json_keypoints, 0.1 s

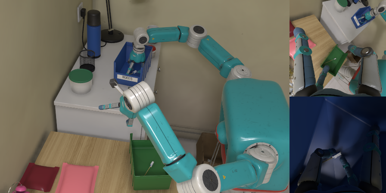R 575 -424 120, 8 -9 -99, -91 41 -11, 19, tips 0 -16 123, 90 0 114, 0 16 123, -90 0 114. L 528 218 370, 18 -65 -74, 14 -73 67, 70, tips 0 42 123, 92 0 112, 0 -42 123, -96 0 109. Camera 439 1081 1068, 4 -80 -59, -99 -11 9
{"right": {"points": [566.0, -413.0, 239.6, 592.8, -431.5, 122.5, 557.8, -415.7, 118.3], "thumb": [0.0, -15.5, 122.9], "index": [90.2, 0.0, 113.8], "middle": [0.0, 16.5, 123.1], "ring": [-90.0, 0.0, 113.9]}, "left": {"points": [505.8, 296.0, 458.7, 534.2, 185.5, 400.2, 521.7, 251.1, 339.7], "thumb": [0.0, 41.8, 123.1], "index": [92.3, 0.0, 112.0], "middle": [0.0, -41.7, 123.3], "ring": [-95.5, 0.0, 109.2]}}

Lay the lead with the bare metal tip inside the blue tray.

{"right": {"points": [565.8, -412.8, 242.0, 592.9, -431.5, 124.9, 557.5, -415.4, 120.7], "thumb": [0.0, -16.5, 122.9], "index": [95.3, 0.0, 109.2], "middle": [0.0, 17.3, 123.6], "ring": [-95.2, 0.0, 109.3]}, "left": {"points": [505.8, 296.0, 458.6, 534.2, 185.6, 400.0, 521.8, 251.1, 339.7], "thumb": [0.0, 41.9, 123.1], "index": [96.6, 0.0, 107.9], "middle": [0.0, -41.8, 123.2], "ring": [-96.6, 0.0, 108.6]}}
